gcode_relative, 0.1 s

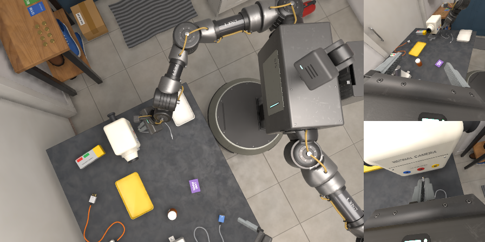R 658 106 96, 55 22 -81, 38 -93 1, 5. L 326 529 306, 77 -46 -43, -63 -65 -43, 110. Base. Camera 490 230 1322, -1 -12 -99, -100 7 0

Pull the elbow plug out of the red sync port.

T1 G91 G1 X-5.3 Y1.6 Z9.4 A0.0 B0.0 C0.0 S0.1
